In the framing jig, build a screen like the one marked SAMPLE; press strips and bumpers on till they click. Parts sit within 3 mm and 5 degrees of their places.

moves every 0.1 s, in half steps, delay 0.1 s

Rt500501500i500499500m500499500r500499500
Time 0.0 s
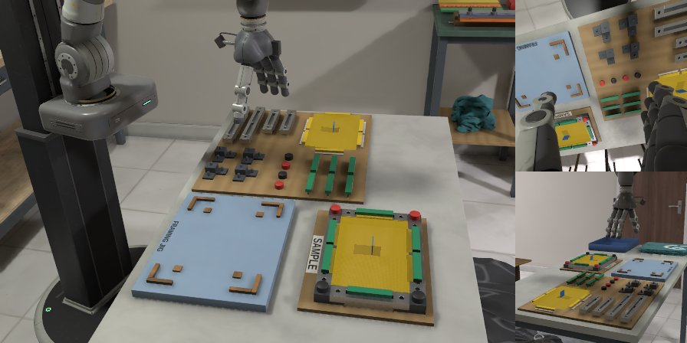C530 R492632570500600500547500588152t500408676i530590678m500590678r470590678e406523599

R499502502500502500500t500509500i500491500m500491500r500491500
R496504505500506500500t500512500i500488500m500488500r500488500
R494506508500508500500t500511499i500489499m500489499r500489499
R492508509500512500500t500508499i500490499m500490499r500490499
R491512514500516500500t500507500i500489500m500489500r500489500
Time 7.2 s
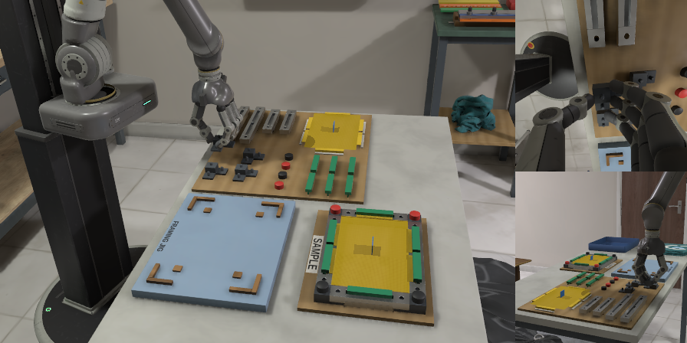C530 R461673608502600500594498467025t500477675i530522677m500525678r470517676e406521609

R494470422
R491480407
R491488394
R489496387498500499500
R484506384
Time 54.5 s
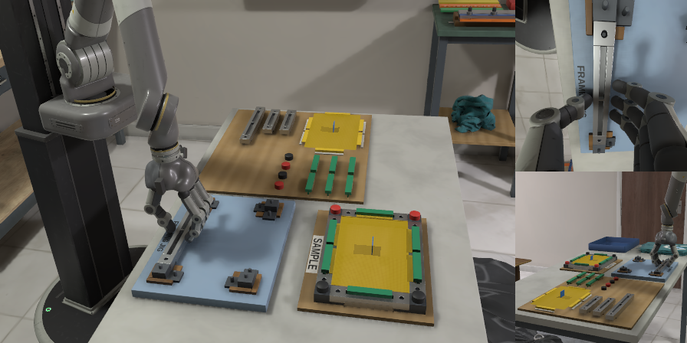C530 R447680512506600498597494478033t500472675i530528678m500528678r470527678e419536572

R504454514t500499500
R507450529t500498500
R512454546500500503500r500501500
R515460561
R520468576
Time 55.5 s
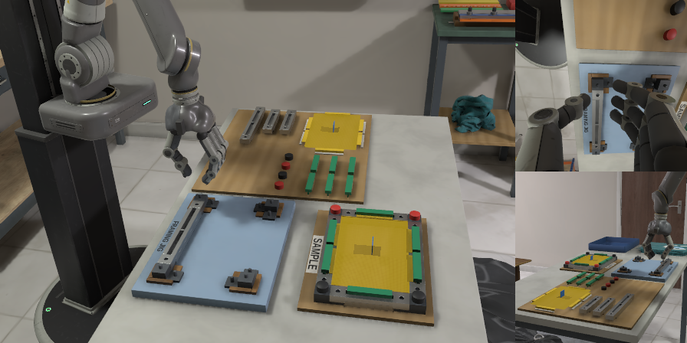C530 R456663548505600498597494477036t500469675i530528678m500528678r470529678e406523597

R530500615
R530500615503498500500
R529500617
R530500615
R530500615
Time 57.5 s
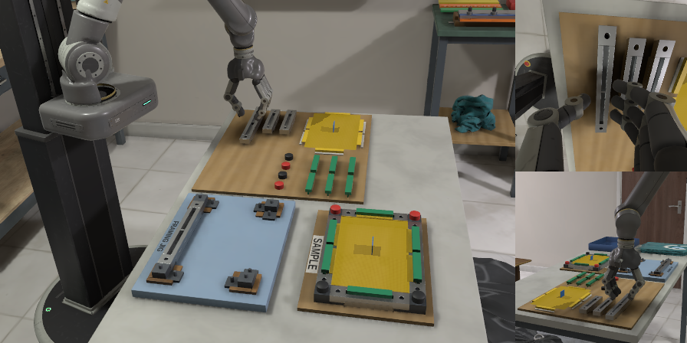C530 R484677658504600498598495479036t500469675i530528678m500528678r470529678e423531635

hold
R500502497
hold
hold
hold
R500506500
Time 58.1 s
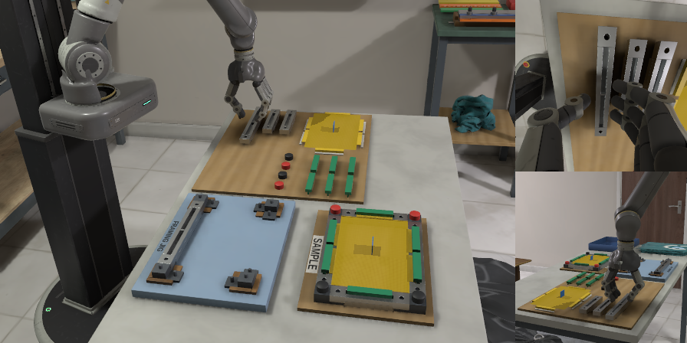C530 R484678658505600499598495479036t500469675i530528678m500528678r470529678e424532635

R503512500
R504516498
R503518500502500501500
R500518500
R498518499
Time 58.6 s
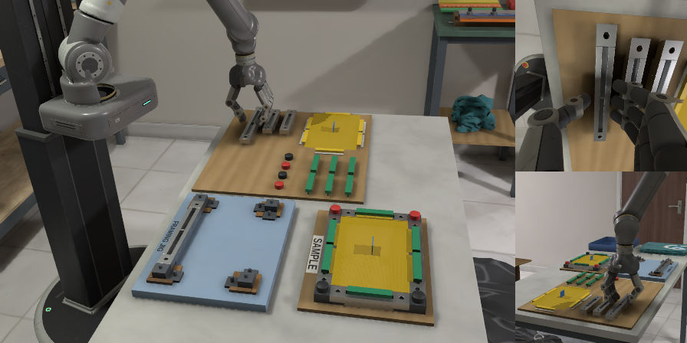C530 R485682658504600499598496479036t500469675i530528678m500528678r470529678e427534636

R497514500
R496510502t500503500i500496500m500496500r500497500
R494508501t500510500i500499500m500490500r500489500
R494506501t500504499i500498499m500498499r500498499
Rt500508497i500495498m500496498r500497498
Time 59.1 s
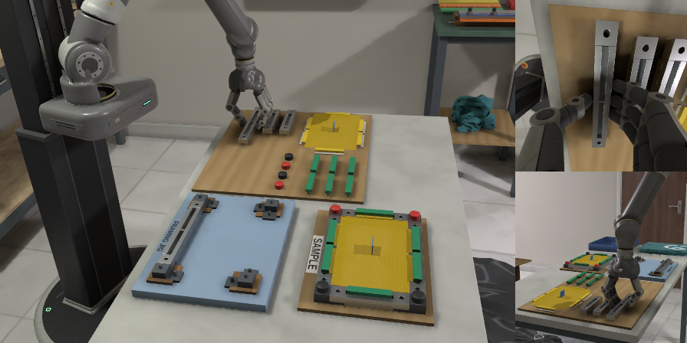C530 R484685658504600499598496479027t500474675i530527678m500524678r470524678e429535637

Rt500514494i500491497m500494497r500495497
Rt500515494m500491497r500492498
Rt500516494i500490498m500489497r500490498
Ri500490498
hold
R501494498
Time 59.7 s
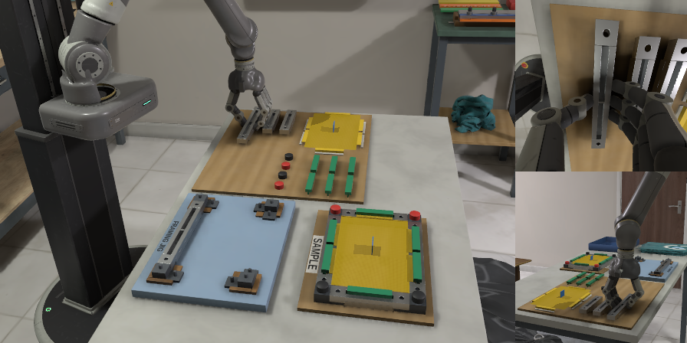C530 R484686658504600499598496479024t500476674i530524677m500524677r470523677e429535637

R501488498t500516494
R500478500
R500470500
R499460492
R501454477
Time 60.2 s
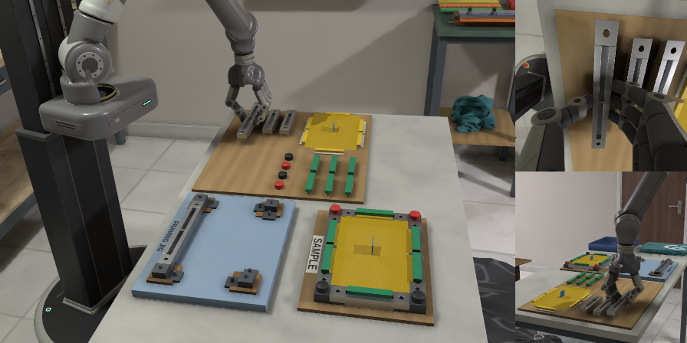C530 R484680658504600499598496479024t500476674i530524677m500524677r470523677e426533636

R502452460
R502452444499500502500
R503456427
R504460410
R506468394
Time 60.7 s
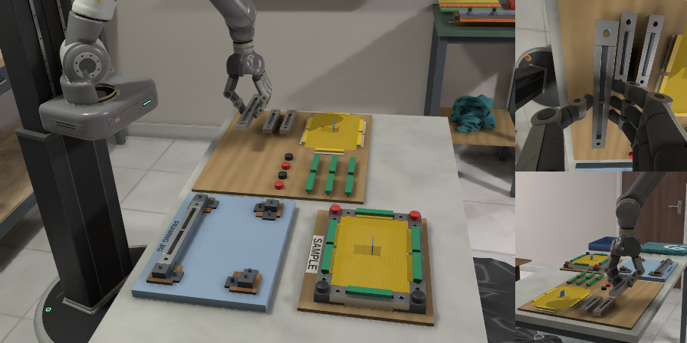C530 R484668643504600499598496479024t500476674i530524677m500524677r470523677e417527627

R507476384497500500500
R506484379
R505490377
R505496377
R506498379t500516495i500490497
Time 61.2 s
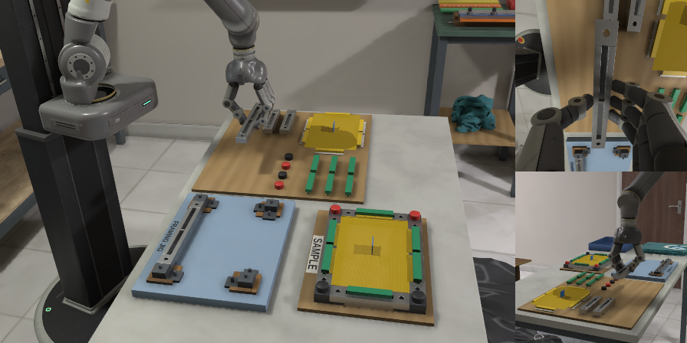C530 R486663610504600498598496479024t500476674i530524677m500524677r470523677e413524615

R508500377497500500500
R506500376
R505498377
R505498377
R506498379
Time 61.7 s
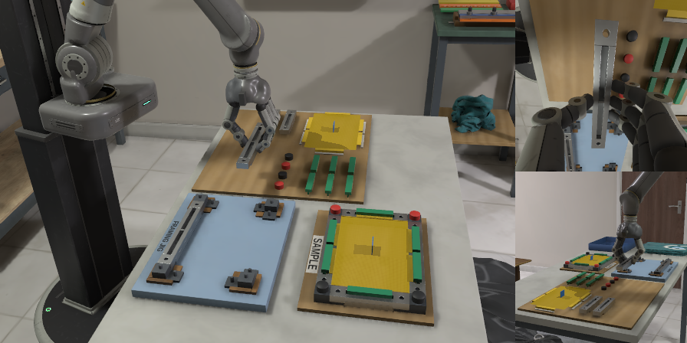C530 R488663576504600498598496480024t500476675i530524677m500523677r470523677e417526605

R506500379497500500500e529518464
R506500379
R508500377
R506504376
R505508377
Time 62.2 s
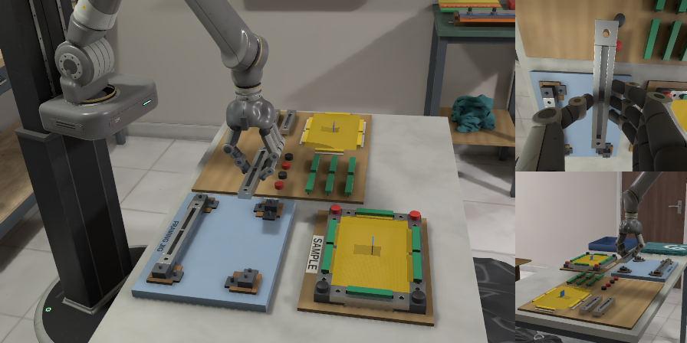C530 R490663541503600497598496480024t500476675i530524677m500523677r470523677e425532592

R505516383
R505522390496502499500
R503528404
R504530423
R503530440
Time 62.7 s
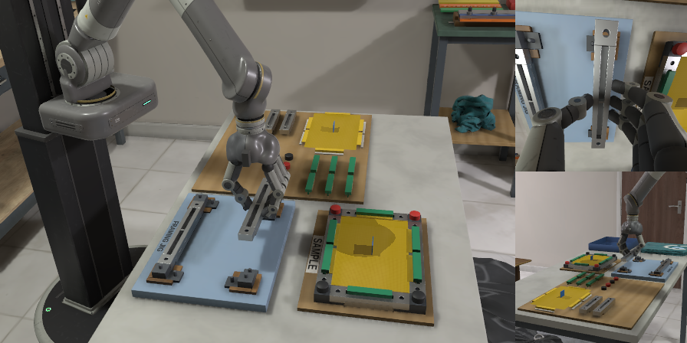C530 R491669511503600496598496479024t500476675i530524677m500523677r470523677e433543576

R503526456
R503518474
R502512491
R500508500
R500504500
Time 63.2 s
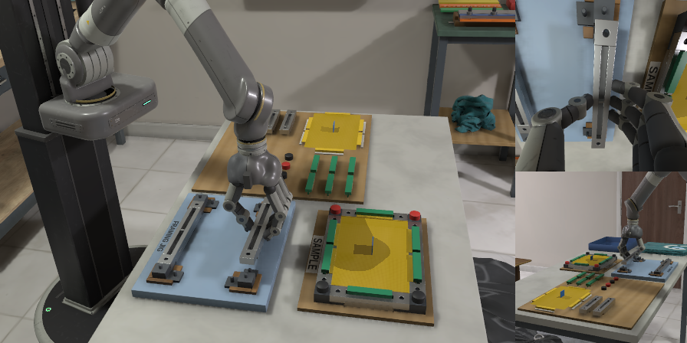C530 R491675503503600495598496479024t500476675i530524677m500523677r470523677e436550568

R500502500i500489497m500491498
hold
R500500503
hold
hold
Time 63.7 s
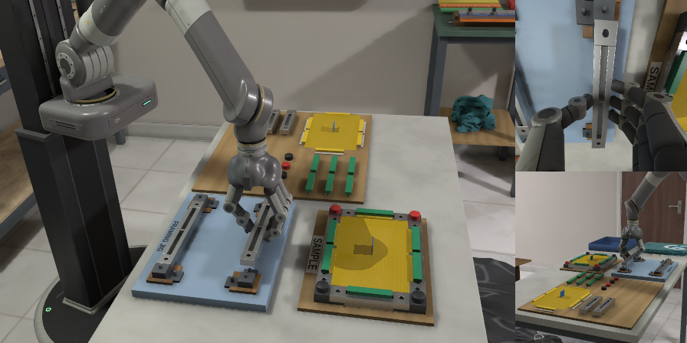C530 R491676503504600495598495479024t500475675i530523678m500523678r470523677e436550568

hold
R498500499
R497506500501498498500
R497510500
R500508500
R500506500
R500504503
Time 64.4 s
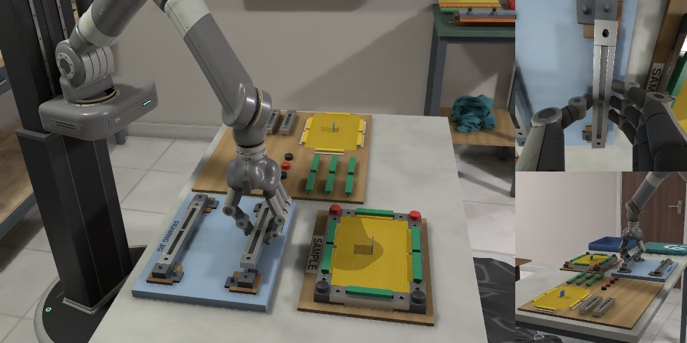C530 R491678503504600496598495480024t500475675i530523678m500523678r470523677e436551567

R499504502502500501500
R500506500503500500500
R500510500503500500500
R498510499503500500500
R498510499503500500500
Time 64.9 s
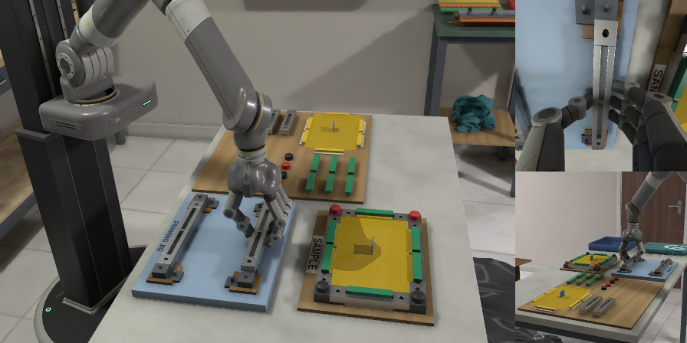C530 R491680503504600497598495480024t500475675i530523678m500523678r470523677e437552566

R498508499503500500500
R500508500
R500506500501500498500
R500504500
hold
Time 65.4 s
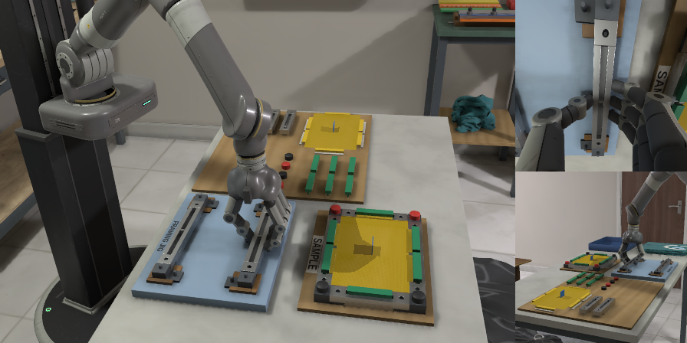C530 R491682503505600499598495480024t500475675i530523678m500523678r470523677e437554564

hold
R500500500t500514495i500491496m500493498r500493498
R500502500t500506498i500496498m500497499r500497499
R500500500t500499500i500501500m500501500r500501500
R500498500t500498500i500502500m500502500r500502500
R500492500t500497500i500503500m500503500r500503500
R500482500t500497500i500503500m500503500r500503500
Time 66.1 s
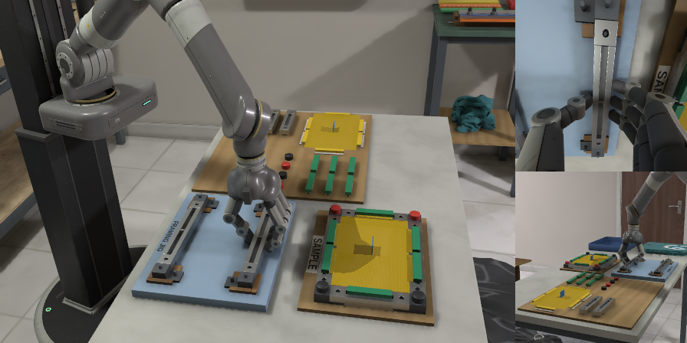C530 R491683503505600500598495480029t500473675i530525678m500525678r470525677e437554564

R500470500
R500462503r500501500
R500454516m500501500
R500450531t500499501
R502452551r500501501
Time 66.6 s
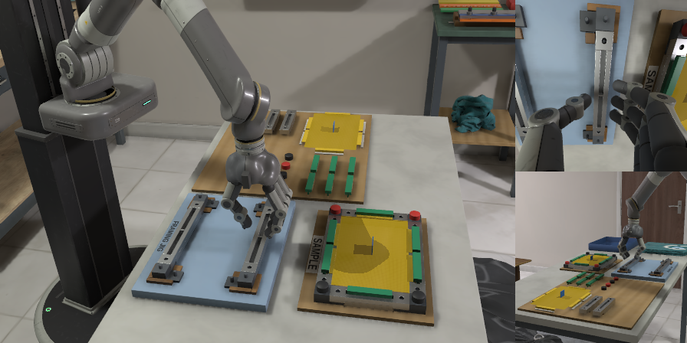C530 R491673505505600499598495480034t500471675i530528678m500528678r470527678e434550567

R504460565t500499501
R506470585t500499500
R506478600
R504486615
R505492623
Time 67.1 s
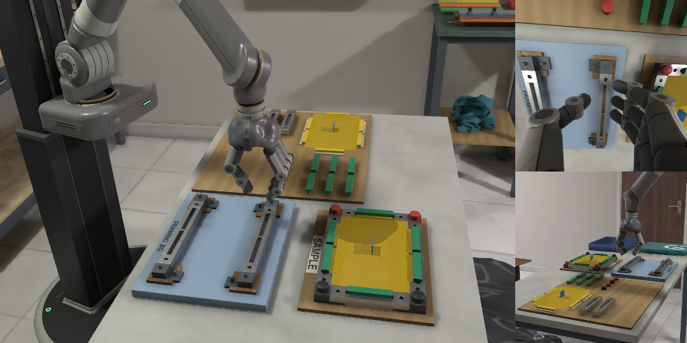C530 R492664528505600499598495480035t500469676i530528678m500528678r470529678e429538580

R506496626
R506498626
R506500626
R506500626
R506500626e488486555
